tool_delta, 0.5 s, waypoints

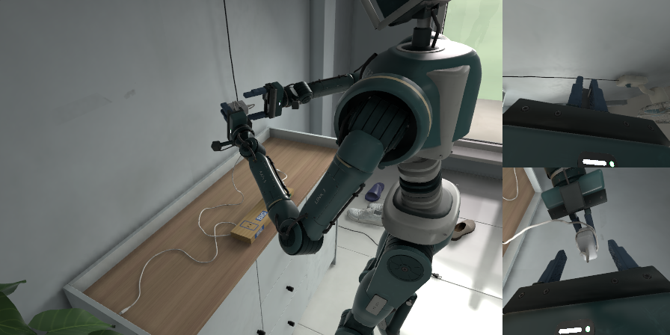R -45 415 1112, -90 1 -43, 10 -97 -22, 78. L -118 409 1089, -41 -31 86, 13 -95 -29, 14. Base. Camera 809, -4 50 86, 100 8 0

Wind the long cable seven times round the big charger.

R501499500496502367500 L515500500500500500487 B500500500
